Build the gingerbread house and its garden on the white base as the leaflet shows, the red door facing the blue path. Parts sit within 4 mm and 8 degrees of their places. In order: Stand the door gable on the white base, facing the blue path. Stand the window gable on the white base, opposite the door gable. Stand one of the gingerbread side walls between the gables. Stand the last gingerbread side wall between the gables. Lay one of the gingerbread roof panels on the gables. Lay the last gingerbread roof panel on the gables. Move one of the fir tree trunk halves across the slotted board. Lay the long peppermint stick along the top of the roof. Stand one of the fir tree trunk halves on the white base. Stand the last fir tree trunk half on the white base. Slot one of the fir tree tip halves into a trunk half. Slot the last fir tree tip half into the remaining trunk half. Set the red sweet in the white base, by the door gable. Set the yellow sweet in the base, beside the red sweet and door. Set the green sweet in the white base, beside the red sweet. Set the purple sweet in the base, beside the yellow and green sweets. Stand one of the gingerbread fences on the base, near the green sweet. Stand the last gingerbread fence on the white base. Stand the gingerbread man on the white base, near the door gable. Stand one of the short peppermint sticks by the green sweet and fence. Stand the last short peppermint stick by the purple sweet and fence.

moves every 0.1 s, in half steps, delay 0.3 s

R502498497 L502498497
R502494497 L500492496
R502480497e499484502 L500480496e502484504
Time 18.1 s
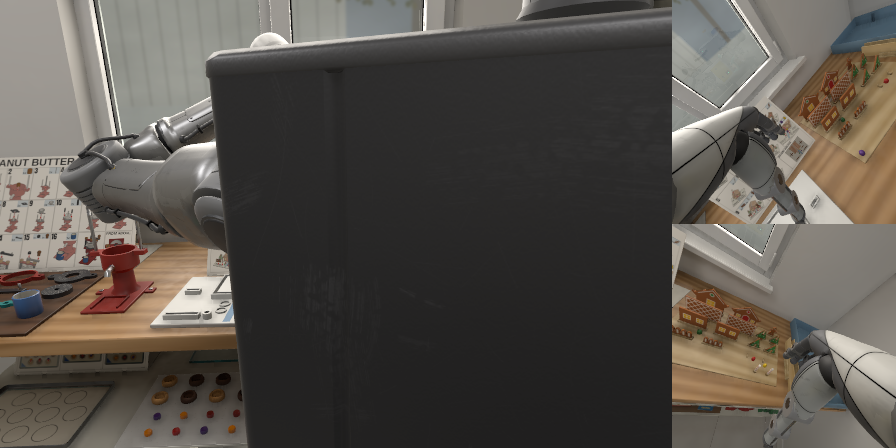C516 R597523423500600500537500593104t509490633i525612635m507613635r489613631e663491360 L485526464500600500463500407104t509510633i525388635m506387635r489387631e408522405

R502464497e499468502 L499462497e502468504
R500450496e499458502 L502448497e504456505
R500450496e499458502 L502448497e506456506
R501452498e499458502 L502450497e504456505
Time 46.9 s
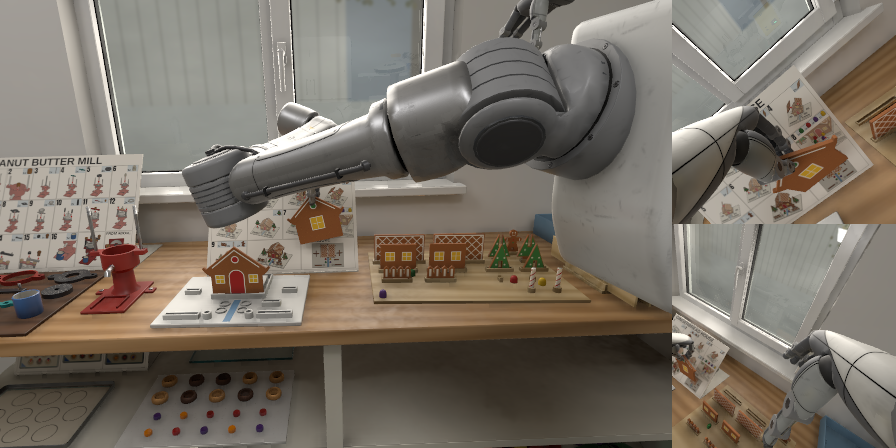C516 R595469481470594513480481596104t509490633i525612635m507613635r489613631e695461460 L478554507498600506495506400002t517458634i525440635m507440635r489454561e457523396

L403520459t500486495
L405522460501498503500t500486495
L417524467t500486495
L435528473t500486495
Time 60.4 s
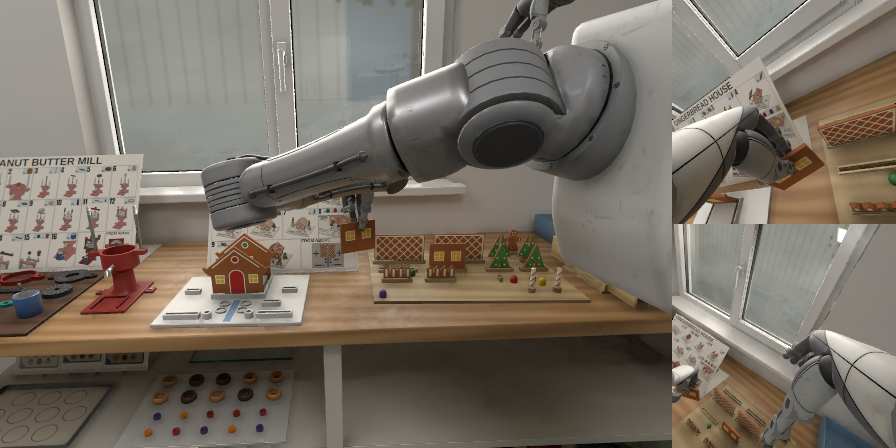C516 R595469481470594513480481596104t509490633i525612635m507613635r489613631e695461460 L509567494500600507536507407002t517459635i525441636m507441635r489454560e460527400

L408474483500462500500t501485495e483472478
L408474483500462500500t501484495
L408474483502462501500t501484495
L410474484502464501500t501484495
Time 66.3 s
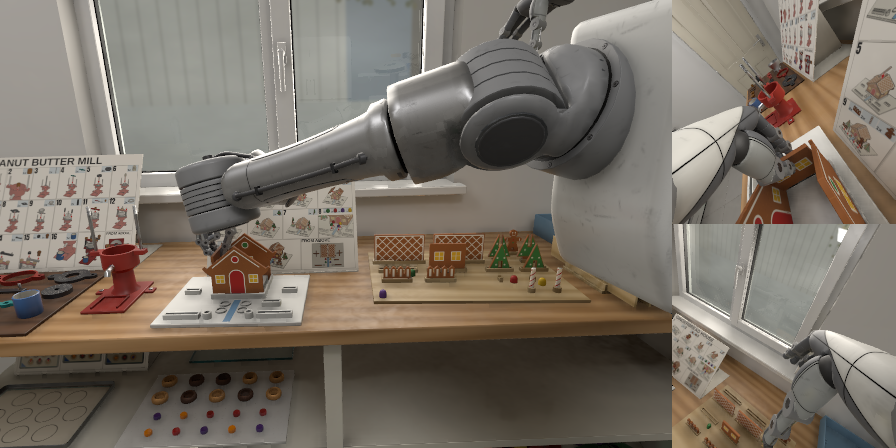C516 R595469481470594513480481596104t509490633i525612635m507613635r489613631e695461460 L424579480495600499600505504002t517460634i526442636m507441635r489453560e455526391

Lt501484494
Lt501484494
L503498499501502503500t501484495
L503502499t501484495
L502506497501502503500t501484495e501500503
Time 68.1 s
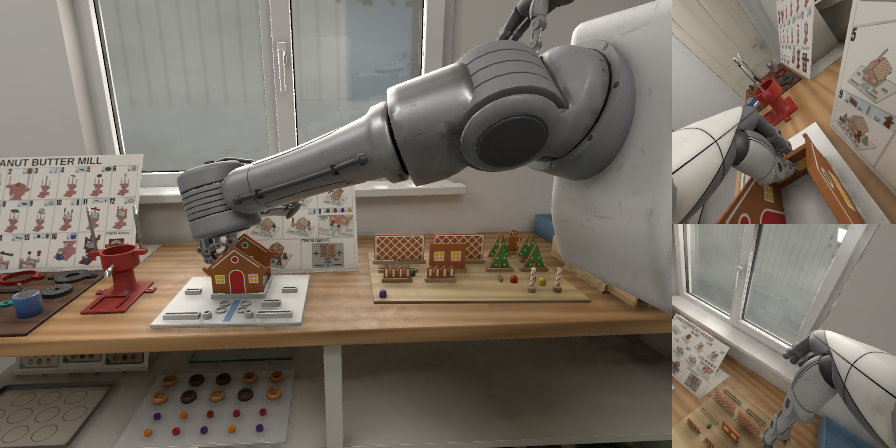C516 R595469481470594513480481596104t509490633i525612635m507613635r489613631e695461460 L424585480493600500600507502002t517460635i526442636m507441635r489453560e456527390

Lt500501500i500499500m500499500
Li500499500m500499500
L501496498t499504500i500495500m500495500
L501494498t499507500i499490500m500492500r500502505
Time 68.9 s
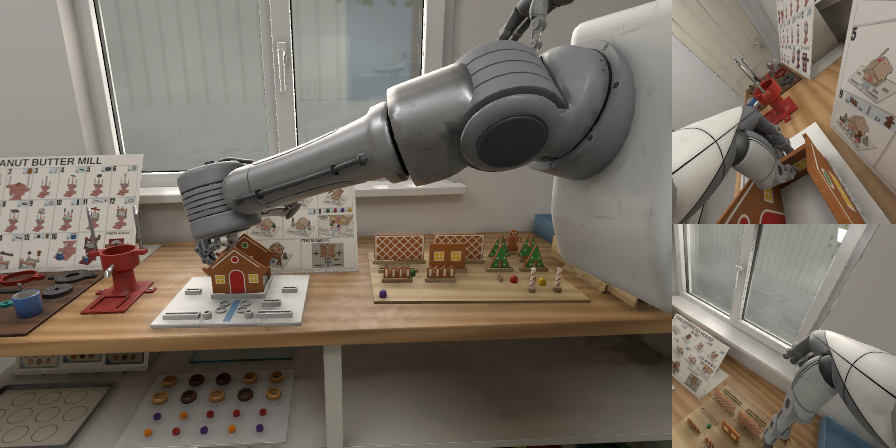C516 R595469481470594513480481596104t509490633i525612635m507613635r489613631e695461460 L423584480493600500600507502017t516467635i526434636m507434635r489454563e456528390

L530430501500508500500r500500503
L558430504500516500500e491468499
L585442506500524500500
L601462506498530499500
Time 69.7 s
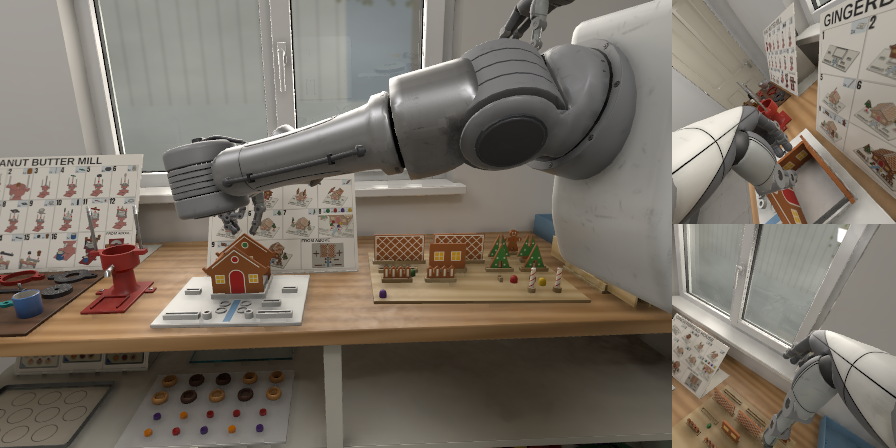C516 R595469481470594513480481596104t509490633i525612635m507613635r489613631e695461460 L446564482492600502597508479028t515471634i526427635m507427635r489456571e453520389

L615504510498536499500e514514527
L613506509499536497500e519520530
L614506512499536497500e521522531
L612506511499536497500e524520538
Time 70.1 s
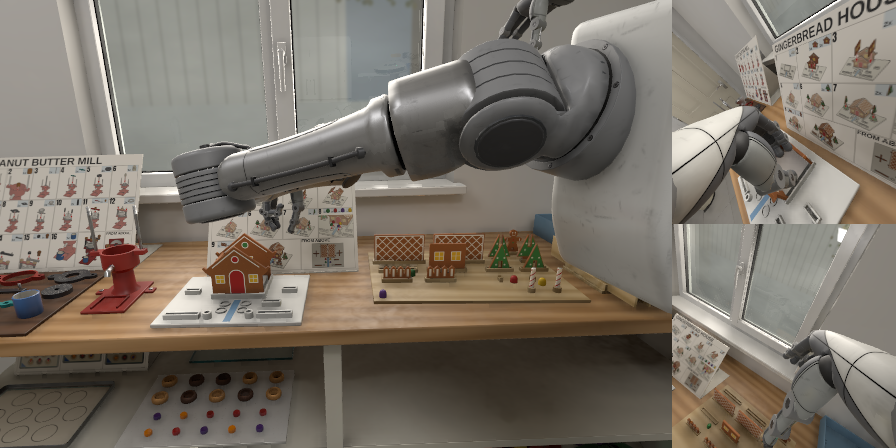C516 R595469481470595513480481596104t509490633i525612635m507613635r489613631e694461460 L467565485493600503590508457028t515471634i526427635m507427635r489456571e454522391

L612506511499534497500e526520539
L612506511498534499500e529522541
L612504511500536500500e533522543
L613504509501536498500e533520543
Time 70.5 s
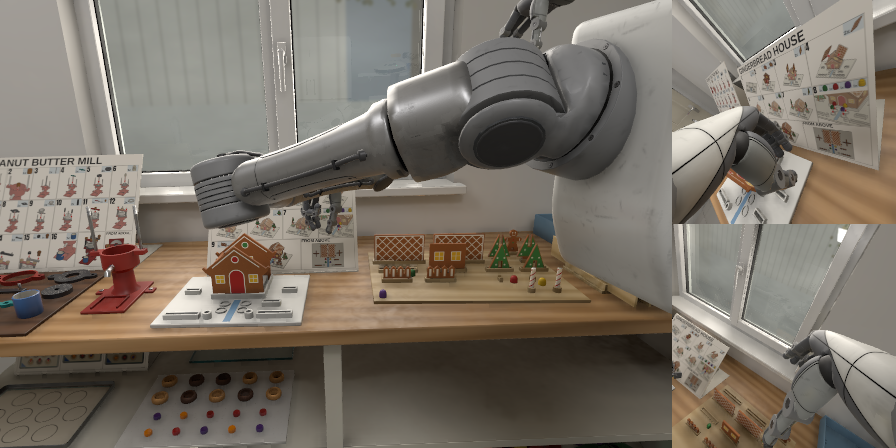C516 R595469481470594513480481596104t509490633i525612635m507613635r489613631e694461460 L491567488495600504576507435028t515471634i526427635m507427635r489456571e458526397

L610504510501536498500e536516545
L609504509499536497500e539516544
L609504509498534499500e542516546
L610506510500534500500e546514548
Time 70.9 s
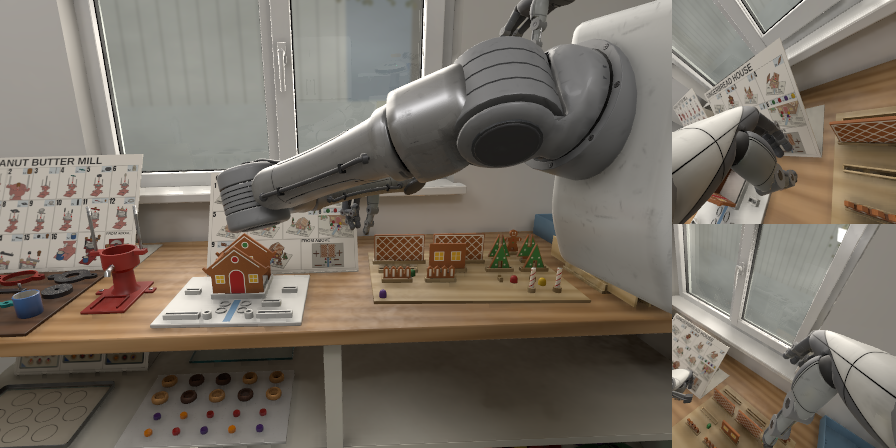C516 R595469481470594513480481596104t509490633i525612635m507613635r489613631e694461460 L515568491496600505556507417028t515471634i526427635m507427635r489456571e464530406

L609506511501536498500e547512546
L609504511499536497500e548510545
L608506510499534497500e552510545
L608508510501534498500e553506543
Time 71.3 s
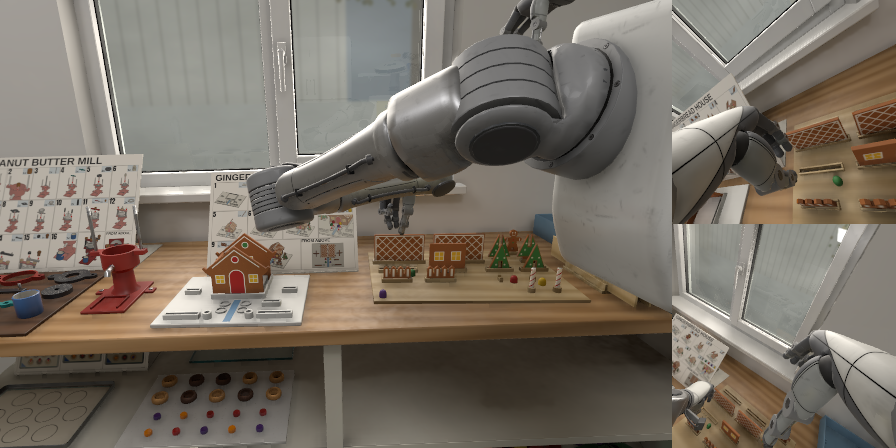C516 R595469481470594513480481596104t509490633i525612635m507613635r489613631e694461460 L539569493497600505533506406028t515471634i526427635m507427635r489456571e473533416

L597514509501532498500
L579518508501526498500
L555522505501518498500
L527524502
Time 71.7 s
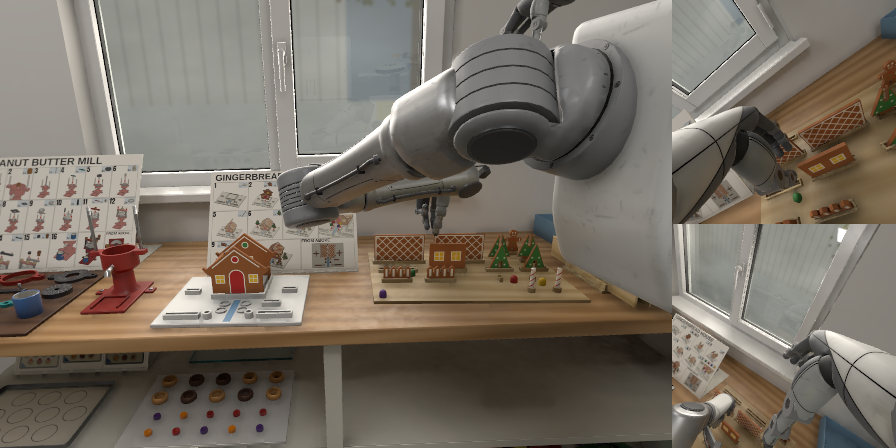C516 R595469481470594513480481596104t509490633i525612635m507613635r489613631e694461460 L562571496499600505507505400028t515471634i526427635m507427635r489456571e484535426

L505522499
L498514499
L498506499
hold
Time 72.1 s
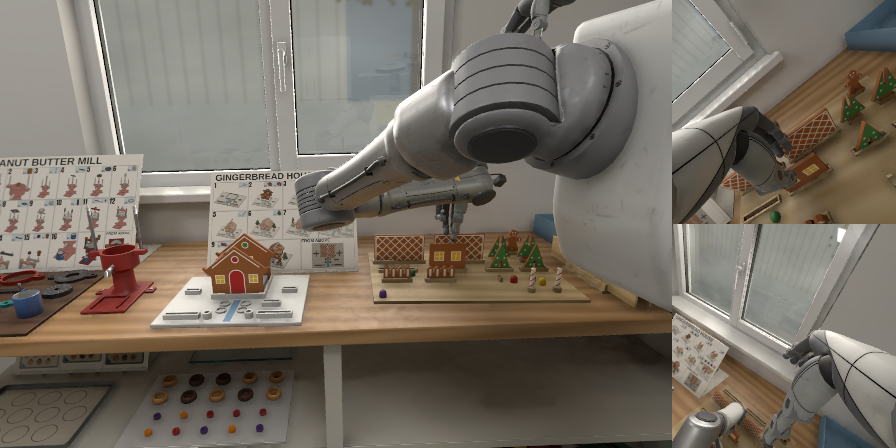C516 R595469481470594513480481596104t509490633i525612635m507613635r489613631e694461460 L572577498500600505497505400028t515471634i526427635m507427635r489456571e492538429

hold
hold
hold
hold
L497498498
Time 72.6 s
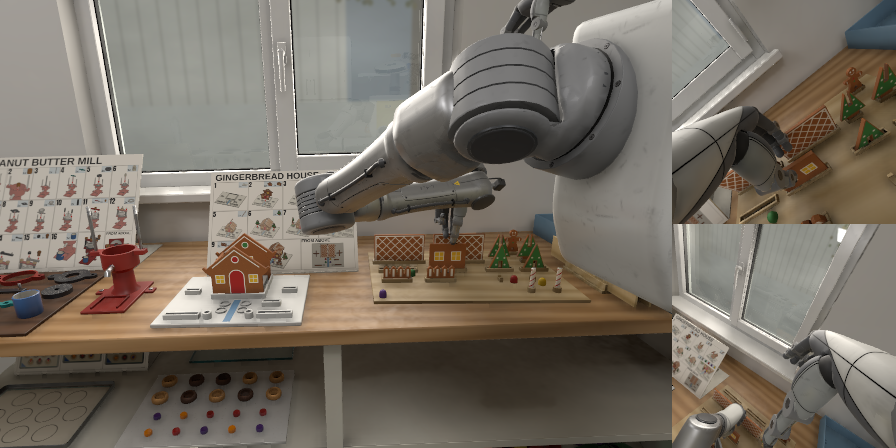C516 R595469481470594513480481596104t509490633i525612635m507613635r489613631e695461460 L572578498500600506497506400028t515471634i526427635m507427635r489456571e492539429

hold
hold
L499500497
hold
L499500497t500498500i500501500m500502500
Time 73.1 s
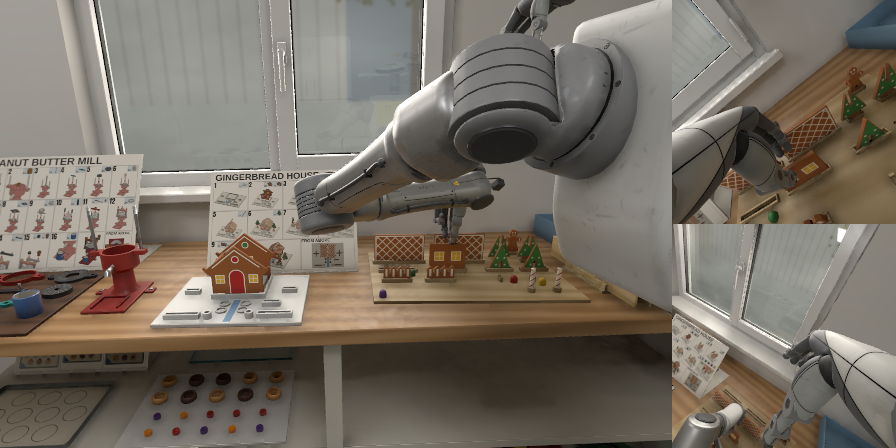C516 R595469481470594513480481596104t509490633i525612635m507613635r489613631e695461460 L571578498500600506497506400028t515471634i526427635m507427635r489456571e491539429

L499514497t501495500i500505500m500505500
L501532498500502500500t501495500m500505500
L500534500t501495500i500505500m500506500
L498526499t501496500i500505500m500506500
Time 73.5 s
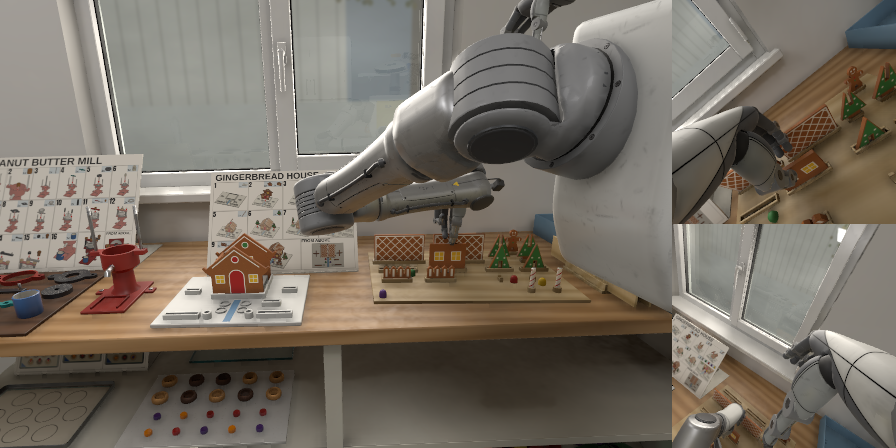C516 R595469481470594513480481596104t509490633i525612635m507613635r489613631e695461460 L571579498500600506497506400026t515471634i526428635m507428635r489456571e491539429

L499514497t501496500i500505500m500506500
Lt501496500i500505500m500506500
Lt501496500i500506500m500506500
Lt501496500i500506500m500506500
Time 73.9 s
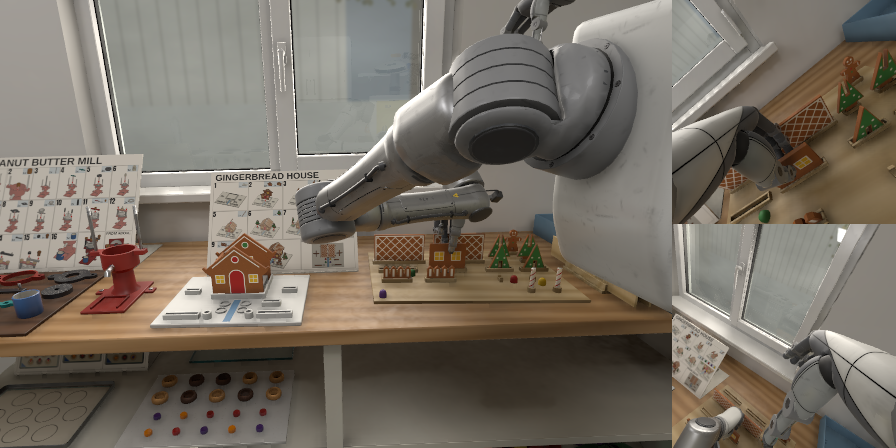C516 R595469482470594513480481596104t509490633i525612635m507613635r489613631e695461460 L571585498500600505496505400013t516464634i526434636m507436636r489456571e492543427

Lt500501500i500506500m499501499
Lt500498499i499502499m499503498
Lt501492498i499502499m499504498r500500499
Lt502485496i498504498m500506498r500500497
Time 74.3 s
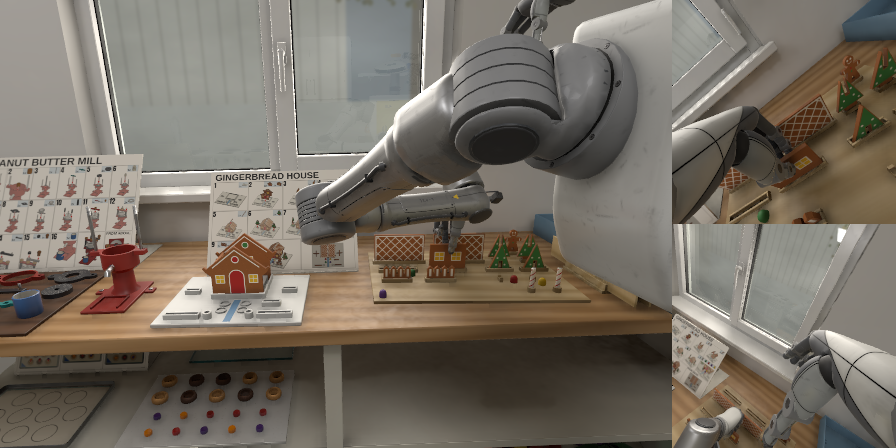C516 R595469481470594513480481596104t509490633i525612635m507613635r489613631e695461460 L571585498500600505496505400004t516462635i526441636m507441636r489456571e492543427

Lt502484495i499506498m500507498
Lt501485495m499508496r500500497
L499488497t501486495i499507497m499509496r500500497e499488506
L499476497t501486495i498507497r500500497
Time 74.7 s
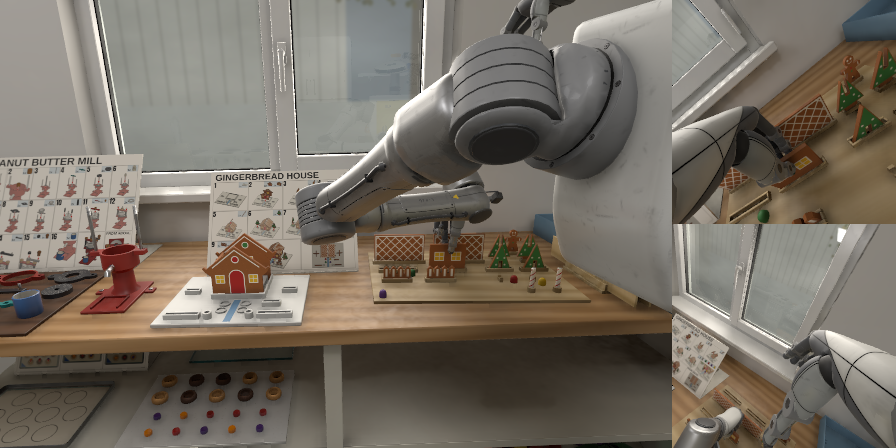C516 R595469481470594513480481596104t509490633i525612635m507613635r489613631e695461460 L571586498500600505496505400003t517460634i525441636m507442636r489456569e492543427

L486468496500504500500t501485495r500499497
L467464492498512499500t501485495m499508496r500499497
L440464488498522499500t501485495r500499497
L416466485498530499500t501485495r500499497
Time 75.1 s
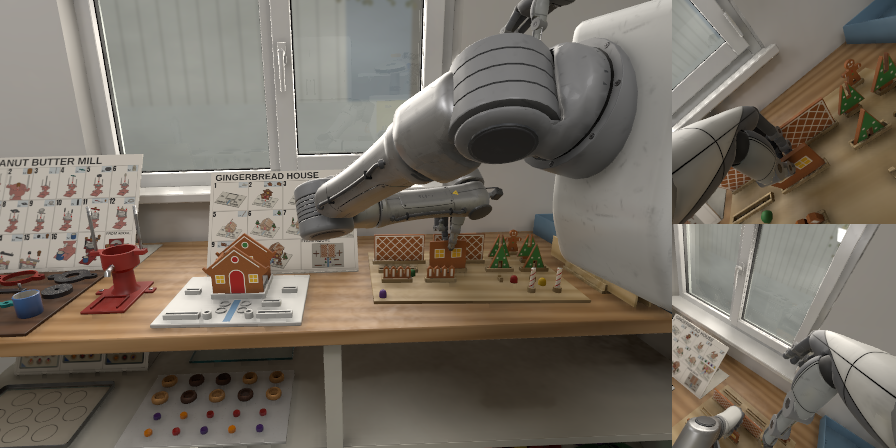C516 R595469481470594513480481596104t509490633i525612635m507613635r489613631e695461460 L571583498500600506495506400002t517460634i526442635m507442636r489456566e491541428

L401470483499536497500t501485495e403434440
L397472481498538496500t501485495r500499498
L396474480497538498500t500485495r500499499
L397474481497538498500t500485495r500499499
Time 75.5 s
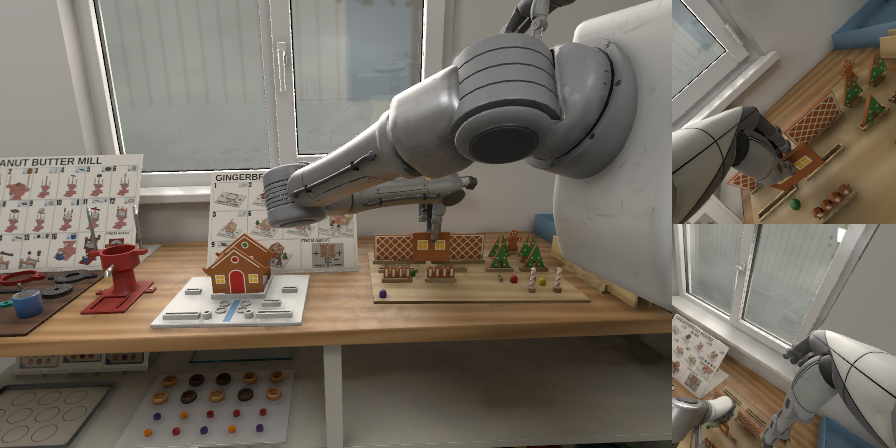C516 R595469481470594513480481596104t509490633i525612635m507613635r489613631e695461460 L554575495502600505474505404002t517460634i525442635m506443636r489455562e473529418

L398476484497538498500t500485495
L398476484497536498500t500485495
L396474483498536496500t500485495m500507497
L396474483499538497500t500485495
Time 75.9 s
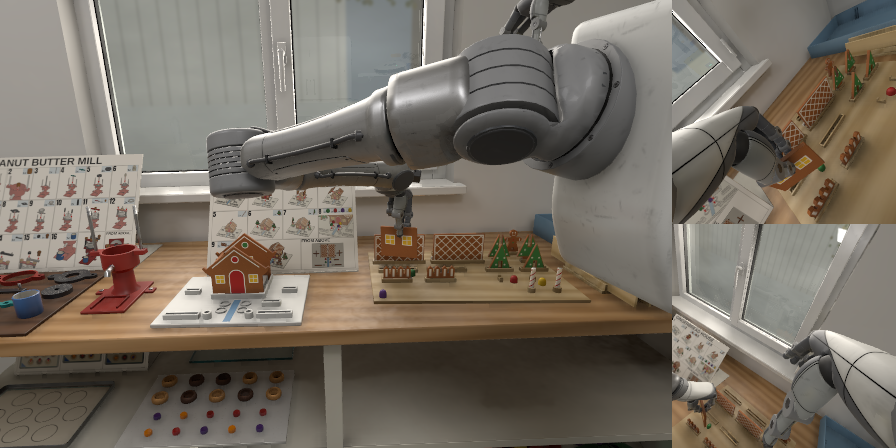C516 R595469481470594513480481596104t509490633i525612635m507613635r489613631e695461460 L535571492503600502451504413002t517460634i525442635m506443636r489454560e460517407

L398476484498538499500t500485495
L398474484497536498500t500485495
L401474483497536498500t500485495
L401476483497538498500t499485495
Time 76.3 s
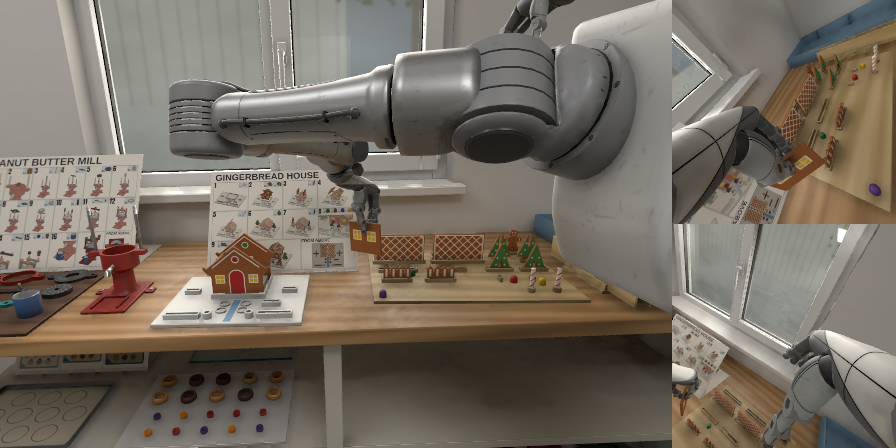C516 R595469481470594513480481596104t509490633i525612635m507613635r489613631e695461460 L513566488505600501429504429002t517460634i525442635m507442636r489454560e452500395

L401476483497540498500t499485495i499506498
L402474481497540498500t499485495
L402476481496538500500t499485495e510502529
L401478483496538500500t499485495
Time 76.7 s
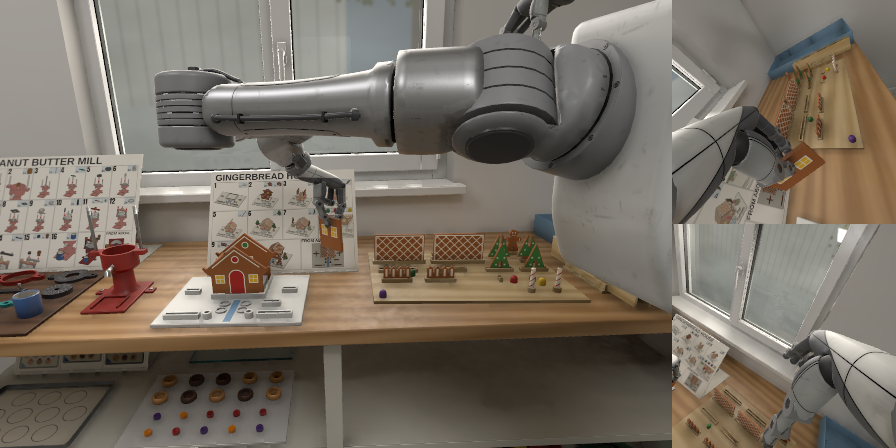C516 R595469481470594513480481596104t509490633i525612635m507613635r489613631e695461460 L491561484506600498413505451002t517460634i525442635m507442636r489454560e450497391

L403480484496538500500t499485495
L405484483496536500500t499485495
L417492483496532502500t499485495
L435502485496526502500t499486495
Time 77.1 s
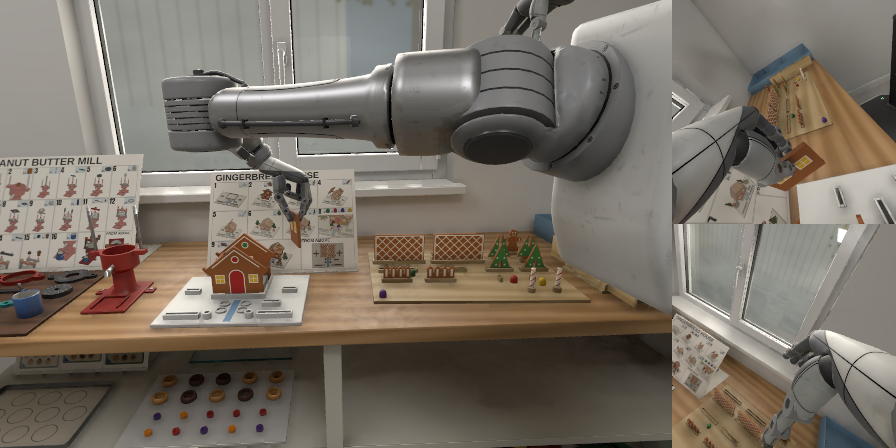C516 R595469481470594513480481596104t509490633i525612635m507613635r489613631e695461460 L467556480507600495402506481002t517460634i526441635m507442636r489454560e453498397

L462512489496516502500t499486495
L488520493t499486495
L502518497499502502500t499486495
L504508498t499486495
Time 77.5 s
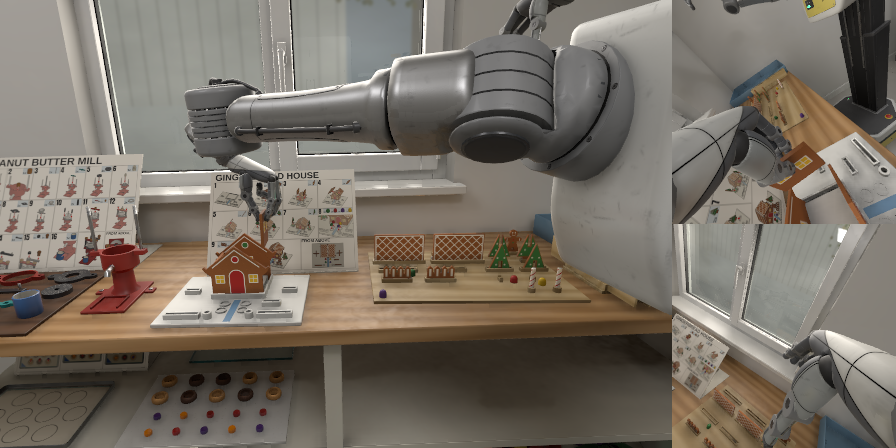C516 R594469481470594513480481596104t509490633i525612635m507613635r489613631e695461460 L452557478506600493400506499002t517460634i526441635m507442636r489454560e457500406

L502502497t499486495
Lt499486495
Lt498486495
Lt498486495
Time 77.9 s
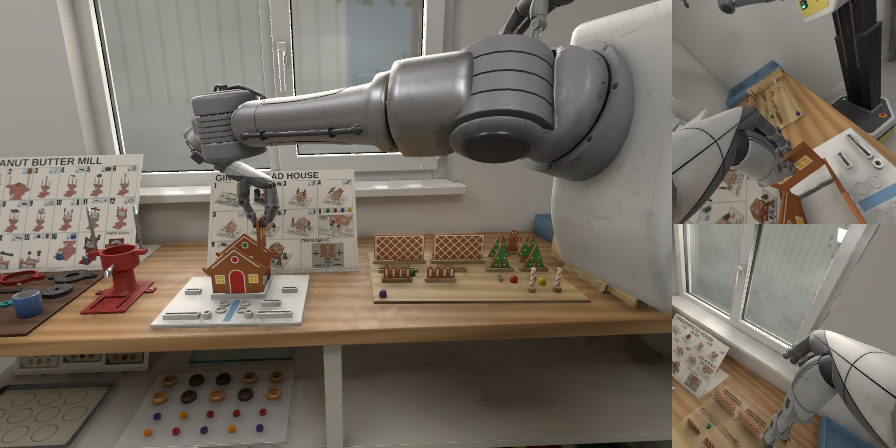C516 R595469481470594513480481596104t509490633i525612635m507613635r489613631e695461460 L452559478506600492400506500002t517460634i526441635m507442636r489454560e458501407

Lt498486495
L504496498t498486495
L505496499t498486495
L508496498t498486495
Lt498486495
Lt498486495
L502496497t498486495
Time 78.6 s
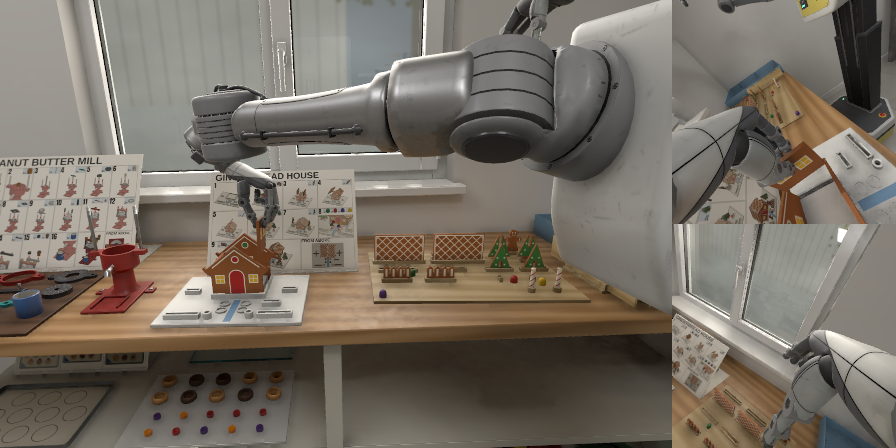C516 R595469481470594513480481596104t509490633i525612635m507613635r489613631e695461460 L452560478506600492400506500002t517460634i526441635m507442636r489454560e458501407

Lt498486495
L504498498500502500500t498486495m499508496
L504500498503506499500t498486495
L505504496504508500500t498486495e506498506
L503504495504506500500t498486495
L502502497504504500500t498486495
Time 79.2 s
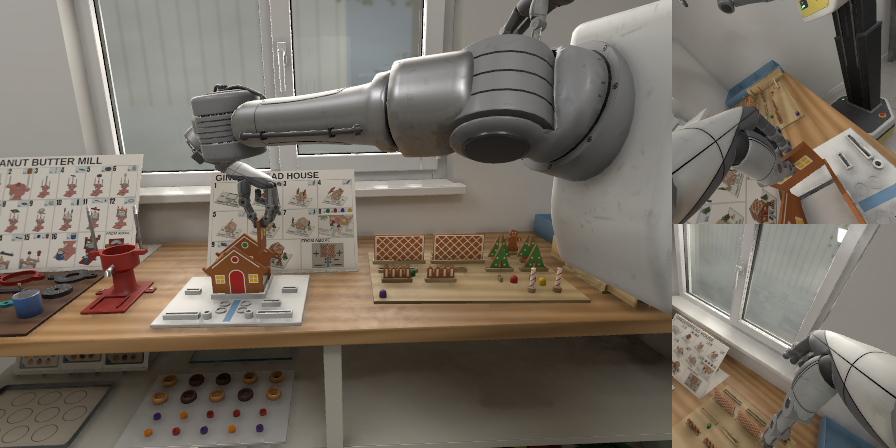C516 R595469481470594513480481596104t509490633i525612635m507613635r489613631e695461460 L452560478506600492400506500002t517460634i526441635m507442636r489454560e458502407

L504508498503502499500t498486495
L504512498t497486495
L503510502t497486495
L504506505502500501500t497486495
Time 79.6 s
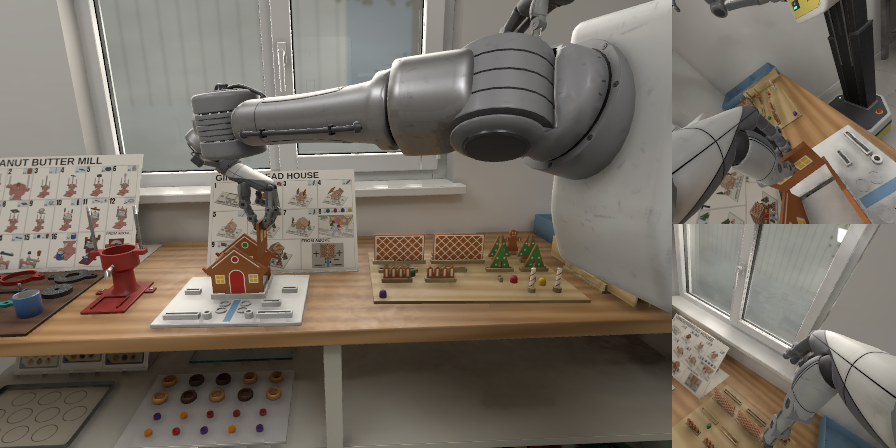C516 R595469481470594513480481596104t509490633i525612635m507613635r489613631e695461460 L452561478505600495400506505002t517460634i526441635m507442636r489454560e458501407

L504506500504500500500t497486495
L502510492507500500500t497486495
L503514488512500500500t497486495
L503520488512500500500t497486495
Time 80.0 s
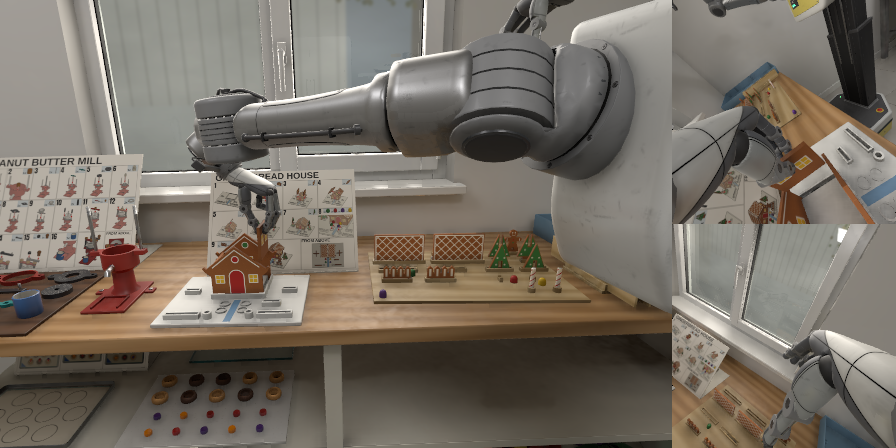C516 R594469481470594513480481596104t509490633i525612635m507613635r489613631e695461460 L452564478506600495400506505002t517460634i526441635m507442636r489454560e458503408

L502528489t497486495
L504536493t497486495
L504542498t497486495
L504542498502500501500t497486495
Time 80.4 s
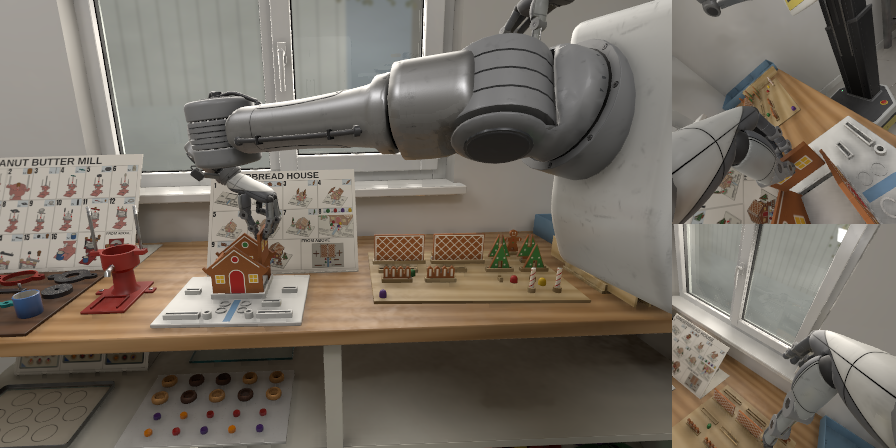C516 R594469481470594513480481596104t509490633i525612635m507613635r489613631e695461460 L452567477506600502400506506002t517460634i526441635m507442636r489454560e456504402

L502530497t497486495
L502516497t497486495
L504506498t496486495
L504502498t496486495
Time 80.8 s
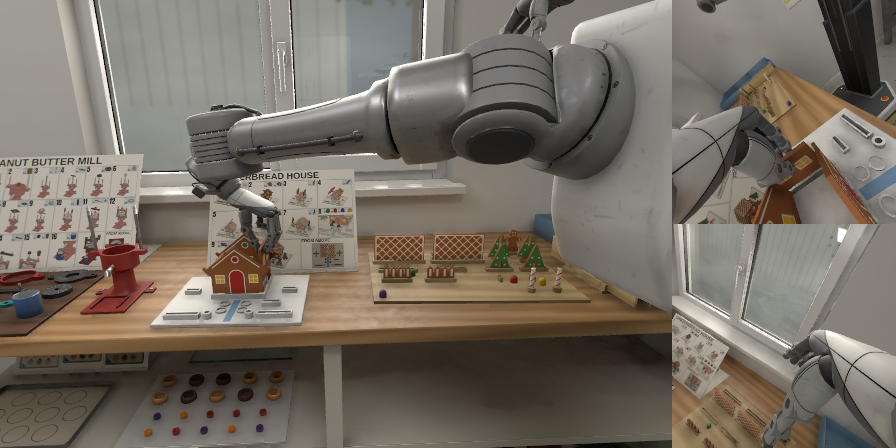C516 R595469482470594513480481596104t509490633i525612635m507613635r489613631e695461460 L452577477506600503400506506002t517460634i526441635m507442636r489454560e456509403

Lt496486495
Lt496486495
Lt496486495
Lt496486495
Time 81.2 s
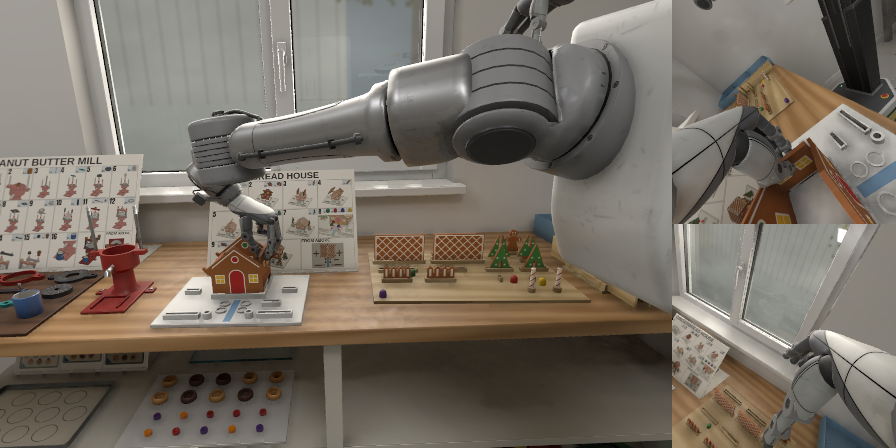C516 R595469481470594513480481596104t509490633i525612635m507613635r489613631e695461460 L452580477506600503400506506002t517460634i526441635m507442636r489454560e457511403

L504498498t496486495
L504502498t496486495
L504508498497502501500t496486495
L504512498t496486495
L503512499t496486495
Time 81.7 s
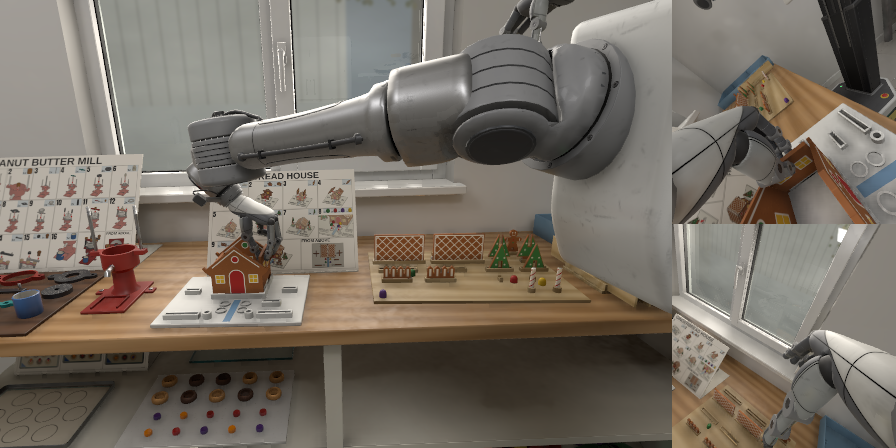C516 R595469481470594513480481596104t509490633i525612635m507613635r489613631e695461460 L452580477506600503400506506002t517460634i526441635m507442636r489454560e457511403

L502514497t496486495
L504512498t496486495
L504506498t495486495
Lt495486495
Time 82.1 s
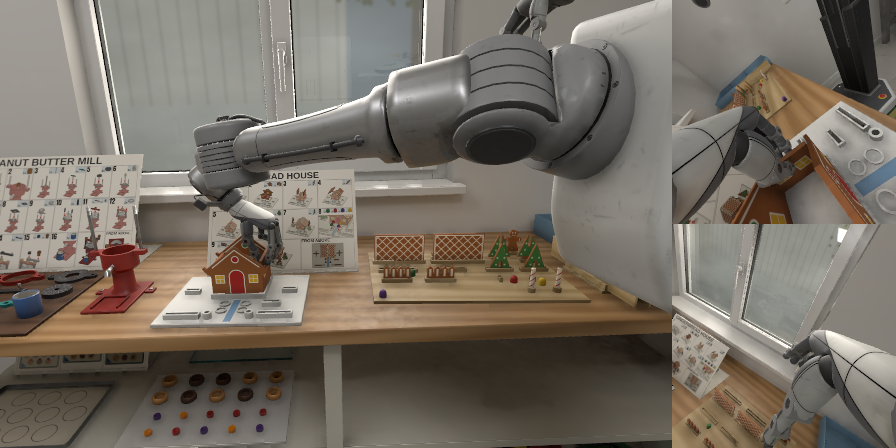C516 R595469481470594513480481596104t509490633i525612635m507613635r489613631e695461460 L452583477506600502400506506002t517460634i526441635m507442636r489454560e458512405

Lt495486495
Lt495486495
Lt497491497i499504499m500505498
L502498497t499498500i500501500m500501500
Lt500501500i500499500m500499500
hold
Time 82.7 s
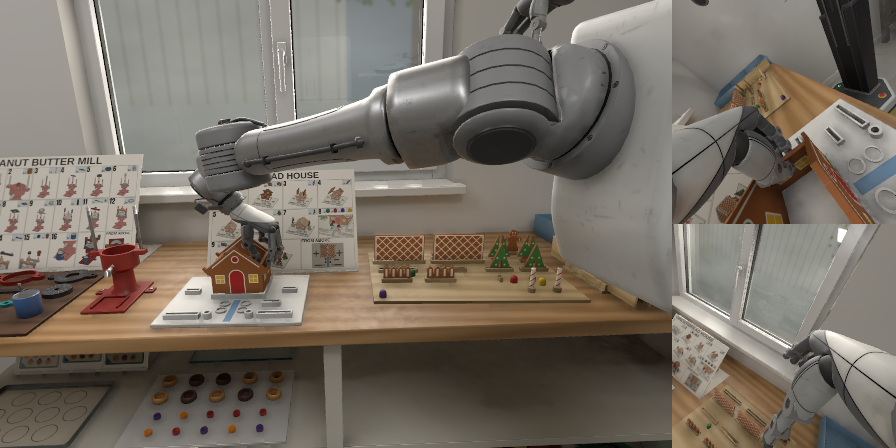C516 R595469481470594513480481596104t509490633i525612635m507613635r489613631e695461460 L452585477506600502400505506002t517460634i526441636m507442636r489454560e459514405

L504498498i500499500m500499500
Lt500501500i500499500m500499500
Lt499503500i500496500m500496500
L504494498t499508499i500492499m500490499r500502504
L502488497t498510499i500489499m500488499r500501506e504492509
L502476497t499508500i500491500r500501507e500486507
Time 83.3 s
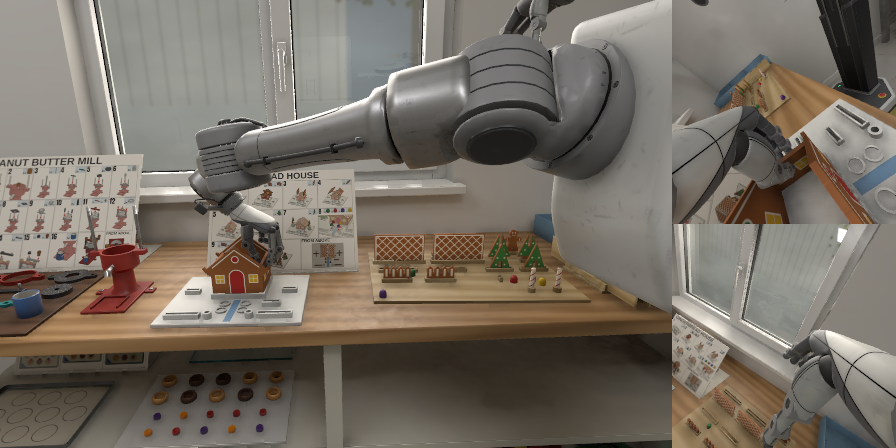C516 R595469481470594513480481596104t509490633i525612635m507613635r489613631e695461460 L452585477506600502400505506006t516462634i526440636m507441636r489454560e459514405

L504464498t499503500m500495500r500501506e498482499
L509448501500496500500r500501505e494478494
L519442504500488500500t500499500r500501503e489476487
L543452514501478498500r500501502e487478476
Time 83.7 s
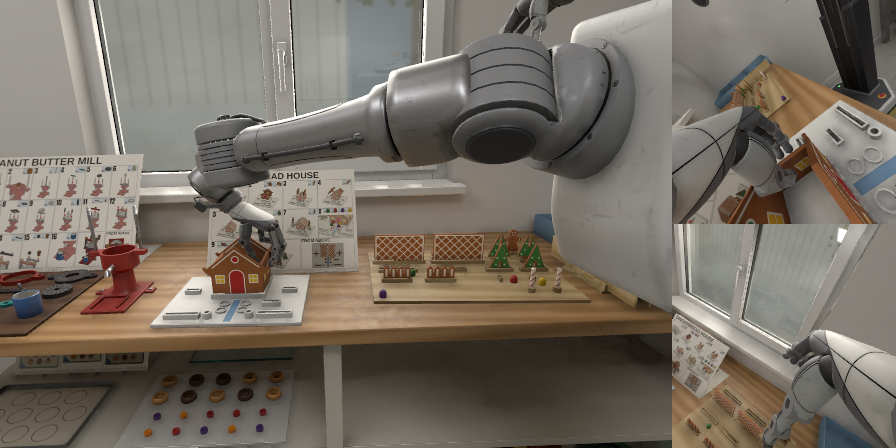C516 R594469481470594513480481596104t509490633i525612635m507613635r489613631e695461460 L452583477505600502400505506026t515472634i526429635m507429635r489455566e458512405

L564466522501470498500e486482473
L574480525501464498500e487488478
L577488527501464498500
L577494527501464498500
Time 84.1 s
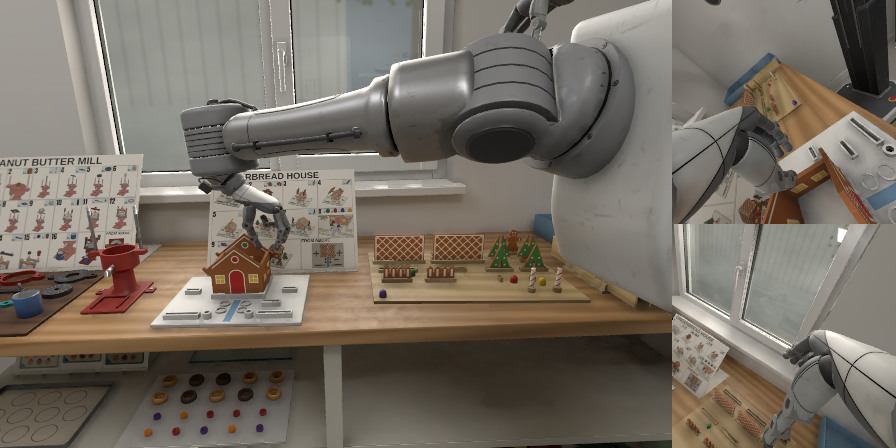C516 R595469481470594513480481596104t509490633i525612635m507613635r489613631e695461460 L458572479505600503400505495028t515472634i526428635m507427635r489457571e454505398

L575498526501462498500
L575498526501462498500
L574498528501464498500
L576496529503464499500e502488508
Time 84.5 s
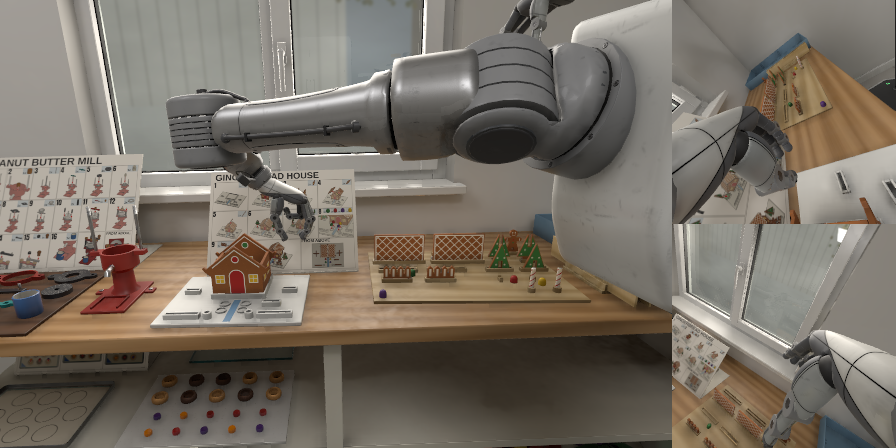C516 R595469481470594513480481596104t509490633i525612635m507613635r489613631e695461460 L472570485504600503404505472028t515472634i526428635m507427635r489457571e452503395

L576498529503464499500
L575498526501464498500
L575498526501464498500
L576496529503464499500
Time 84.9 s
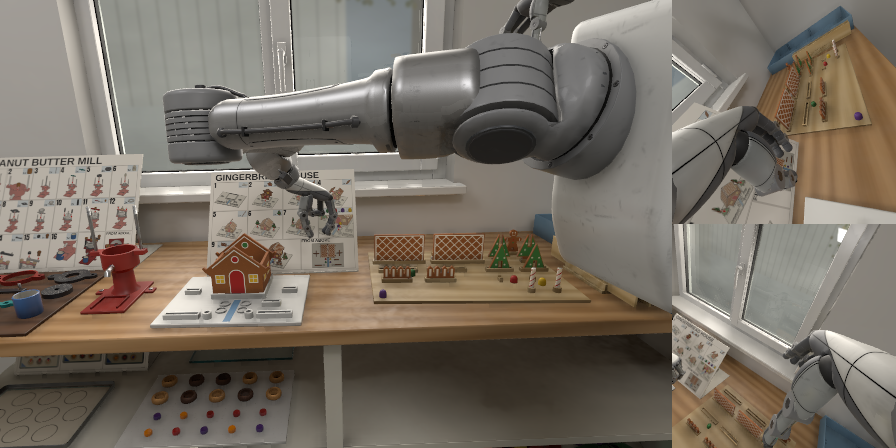C516 R594469481470594513480481596104t509490633i525612635m507613635r489613631e695461460 L487570491504600504415505447028t515472634i526428635m507427635r489457571e452501394

L579496528503464499500
L579498528502464501500
L577498527502464501500
L577500527503462499500
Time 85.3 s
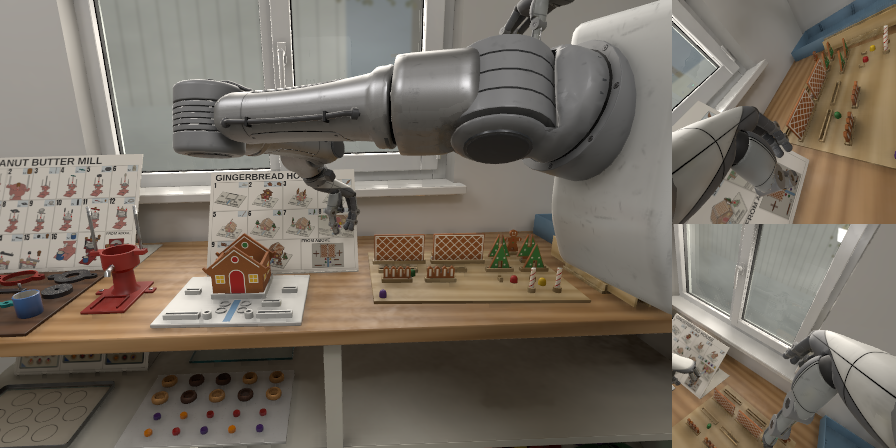C516 R595469481470594513480481596104t509490633i525612635m507613635r489613631e694461460 L503570498503600504433505426028t515472634i526428635m507427635r489457571e453500398

L576500529503462499500
L576500529503464499500
L576498529502464501500
L574502528502464501500
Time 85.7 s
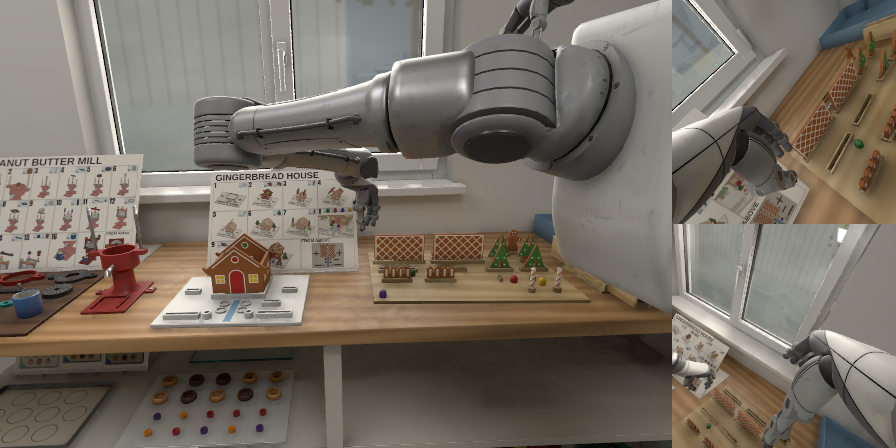C516 R595469481470594513480481596104t509490633i525612635m507613635r489613631e694461460 L519570504502600504455505411028t515472634i526428635m507427635r489457571e458507406

L570506527502466501500e560540559
L558514523502472501500e558536551
L545520518502478501500e549530539
L524524507e530524520
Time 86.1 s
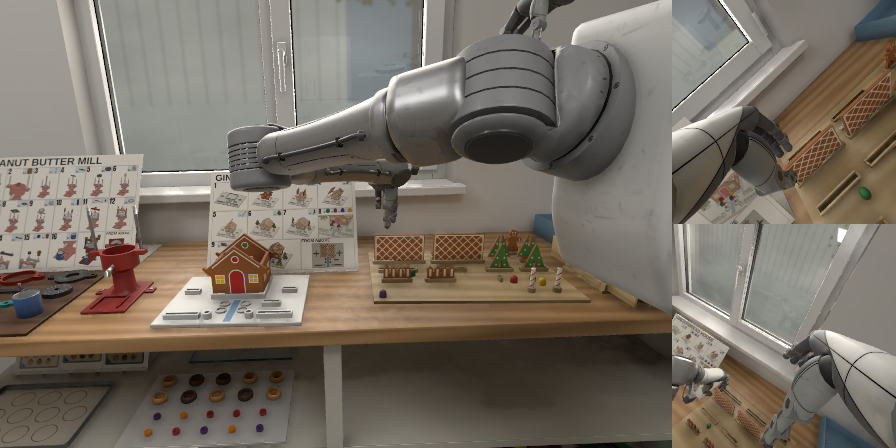C516 R595469481470594513480481596104t509490633i525612635m507613635r489613631e694461460 L536570511501600505483505402028t515472634i526428635m507427635r489457571e470519420

L507522500
L499514497500500500500
L500506500
hold
